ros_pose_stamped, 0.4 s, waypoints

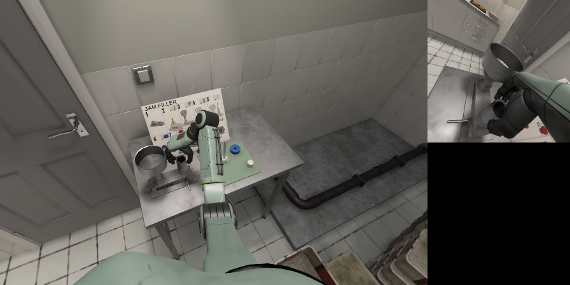R 362 536 142, 0 -1 -100, -62 79 0, 49, tips 20 22 149, 31 90 150, 8 90 150, -13 48 80. Base. Head 45 48. Camera 86 56 853, 48 47 -74, 70 -71 0
pose: {position: {x: 0.3621, y: 0.5359, z: 0.1421}, orientation: {x: 0.327, y: -0.945, z: 0.002, w: 0.003}}
gripper: {position: 0.0491}
thumb: {thumb_x: 0.0197, thumb_y: 0.0220, thumb_z: 0.1486}
index: {index_x: 0.0305, index_y: 0.0903, index_z: 0.1502}
middle: {middle_x: 0.0076, middle_y: 0.0902, middle_z: 0.1497}
ring: {ring_x: -0.0133, ring_y: 0.0481, ring_z: 0.0798}
base: {forward: 0.0000, left: 0.0000, turn_left: 0.000}
head: {pan: 0.779, tilt: 0.837}

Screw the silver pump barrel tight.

pose: {position: {x: 0.3625, y: 0.5360, z: 0.1420}, orientation: {x: 0.327, y: -0.945, z: 0.002, w: 0.003}}
gripper: {position: 0.0425}
thumb: {thumb_x: 0.0197, thumb_y: 0.0260, thumb_z: 0.1487}
index: {index_x: 0.0305, index_y: 0.0858, index_z: 0.1502}
middle: {middle_x: 0.0086, middle_y: 0.0862, middle_z: 0.1497}
ring: {ring_x: -0.0133, ring_y: 0.0485, ring_z: 0.0794}
base: {forward: 0.0001, left: 0.0000, turn_left: 0.000}
head: {pan: 0.777, tilt: 0.837}
